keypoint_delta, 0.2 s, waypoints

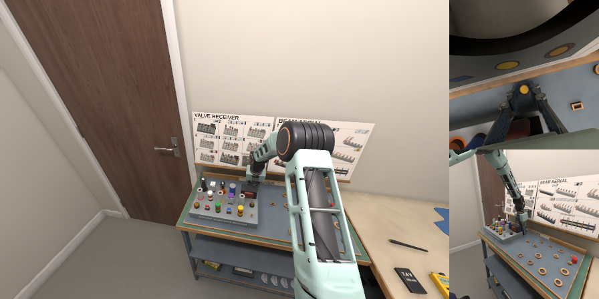R 166 675 616, 4 97 23, 98 0 -18, 26. Base. Camera 714, 0 55 84, 100 0 0

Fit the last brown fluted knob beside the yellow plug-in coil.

R500486500509500498491500502 B500500500
